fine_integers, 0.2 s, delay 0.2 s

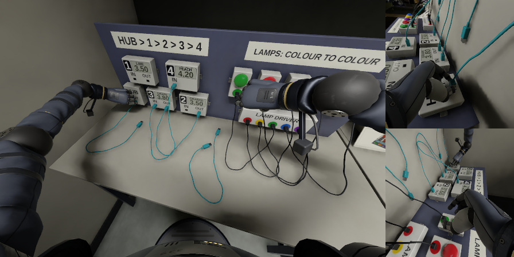R 468 -181 1060, 72 -19 -67, 26 97 0, 17, tips 15 24 124, 15 70 126, 6 43 74, -10 40 66, -22 39 60. L 724 340 883, 71 -20 -68, 27 96 -1, 0, tips 20 -40 122, 17 -65 126, 6 -45 63, -10 -43 56, -22 -42 51. Base. Head 0 48. Camera 126 0 1321, 67 0 -74, 0 -100 0
46786,-18061,106025,3010,22843,-1338,1743,1514,2417,12403,1495,7015,12561,625,4306,7399,-1027,4041,6618,-2153,3925,5963,72422,33959,88262,3113,22968,-1494,5,1956,-4008,12161,1659,-6483,12566,646,-4545,6304,-986,-4284,5625,-2155,-4209,5132,0,0,0,7,8381

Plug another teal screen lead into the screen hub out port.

47039,-18092,105908,3016,22868,-1343,1759,1526,2405,12405,1480,6980,12554,639,4311,7390,-1031,4052,6620,-2061,3887,5953,71612,33882,88178,2932,22921,-1527,0,2054,-6896,10642,2285,-2483,10638,645,-4553,6305,-997,-4302,5605,-2189,-4199,5176,55,0,-21,5,8377
